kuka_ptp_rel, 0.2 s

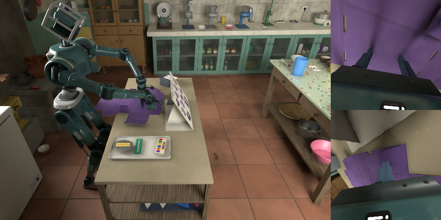R joints 72 14 -101 54 104 -40 40, 597 -17 28, 20 48 -86, -11 -86 -50, 0. L joints 77 18 -108 75 82 -66 61, 495 77 15, 1 0 -100, 0 -100 0, 70. Torso joints 425. Base. Camera 734 -1469 980, -3 83 -55, 100 3 -1

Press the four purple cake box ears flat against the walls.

R: PTP_REL {A1 -0.59, A2 -1.10, A3 -0.15, A4 -1.56, A5 -0.33, A6 0.06, A7 -0.27}
R: GRIP(0.5)
L: PTP_REL {A1 -0.06, A2 -0.05, A3 0.03, A4 -0.20, A5 0.08, A6 0.01, A7 -0.17}
